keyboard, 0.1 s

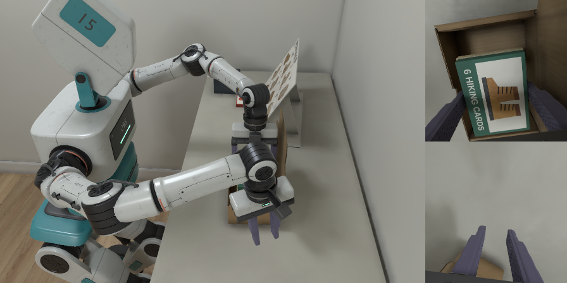R 102 731 619, 11 98 13, -95 15 -27, 36. L 99 798 914, -2 99 -15, 100 1 -6, 99. Base. Camera 893, -2 59 81, 100 3 0

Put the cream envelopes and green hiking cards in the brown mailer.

L> f19 x3
